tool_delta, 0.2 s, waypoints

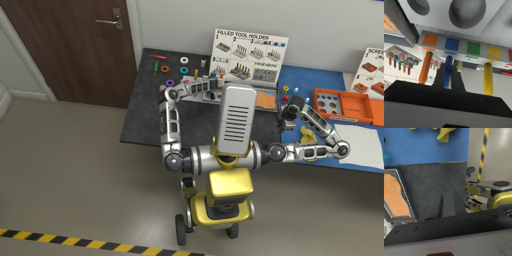R 510 1205 700, 0 100 0, 7 0 -100, 25. L 198 1299 1078, 13 67 73, -98 0 18, 15. Base. Camera 1387, 5 87 49, 100 -6 0

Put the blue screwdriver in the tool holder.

L501500500500500500485 B500500500
